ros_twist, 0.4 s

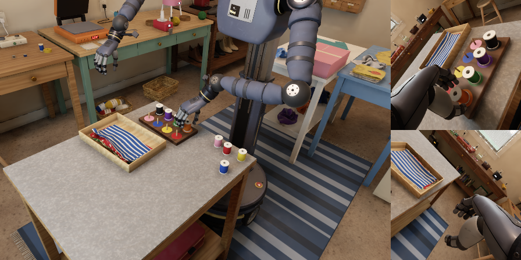R 479 -440 952, 8 3 -100, 95 28 9, 52, tips 15 13 124, 21 80 125, 3 80 126, -13 80 122, -27 83 109. L 379 -11 837, 4 -2 -100, -87 50 -5, 47, tips 15 -15 124, 21 -78 125, 4 -78 125, -13 -77 122, -28 -80 109. Base. Camera 1101 669 1525, -61 -53 -59, -69 72 7

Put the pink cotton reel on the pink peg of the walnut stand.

right_twist: {linear: {x: 0.000, y: 0.000, z: 0.000}, angular: {x: 0.00, y: 0.00, z: 0.00}}
right_gripper: {position: 0.052}
right_thumb: {thumb_x: 0.000, thumb_y: 0.000, thumb_z: 0.000}
right_index: {index_x: 0.000, index_y: 0.000, index_z: 0.000}
right_middle: {middle_x: 0.000, middle_y: 0.000, middle_z: 0.000}
right_ring: {ring_x: 0.000, ring_y: 0.000, ring_z: 0.000}
right_little: {little_x: 0.000, little_y: 0.000, little_z: 0.000}
left_twist: {linear: {x: 0.000, y: 0.000, z: 0.019}, angular: {x: 0.00, y: 0.00, z: 0.00}}
left_gripper: {position: 0.048}
left_thumb: {thumb_x: 0.000, thumb_y: 0.000, thumb_z: 0.000}
left_index: {index_x: 0.000, index_y: 0.000, index_z: 0.000}
left_middle: {middle_x: 0.000, middle_y: 0.000, middle_z: 0.000}
left_ring: {ring_x: 0.000, ring_y: 0.000, ring_z: 0.000}
left_little: {little_x: 0.002, little_y: 0.001, little_z: 0.000}
cmd_vel: {linear: {x: 0.000, y: 0.000}, angular: {z: 0.000}}
